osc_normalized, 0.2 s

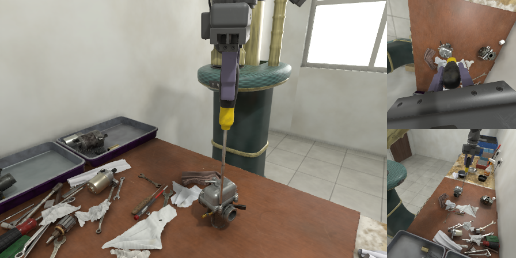R 596 314 341, 0 -2 -100, 92 39 -1, 33. Camera 926 498 437, -71 -57 -41, -61 79 -3

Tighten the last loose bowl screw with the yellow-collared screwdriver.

[0.002, 0.000, -0.005, -0.007, -0.021, -0.404, 0.57]
